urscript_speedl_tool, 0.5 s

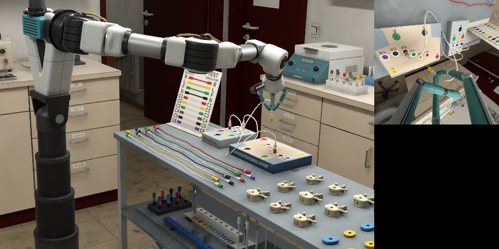R 327 565 2128, 10 77 63, 4 -63 77, 32, tips 0 53 154, 7 2 197, -7 2 197. Base. Camera 763, 0 28 96, 100 -2 0

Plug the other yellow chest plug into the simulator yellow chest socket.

speedl(in_tool([-0.021, -0.060, 0.108, -0.26, -0.13, 0.21]), a=5)
rq_move(230)
set_thumb([0.000, 0.000, 0.000])
set_index([0.000, 0.000, 0.000])
set_middle([0.000, 0.000, 0.000])
set_base([0.000, 0.000, 0.000])
